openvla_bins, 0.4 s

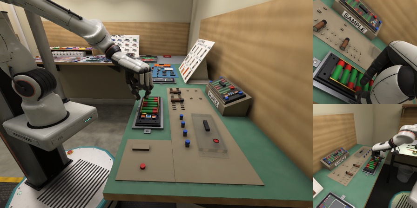R -63 -37 620, 11 93 36, 99 -6 -16, 3, tips 21 49 177, 22 85 179, 9 62 106, -14 57 94, -30 55 85. Base. Camera 1143, 1 -89 -46

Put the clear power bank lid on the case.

128 128 128 128 128 128 179 129 80 126 128 174 126 128 128 128 128 128 128 128 128 128 128 128 128
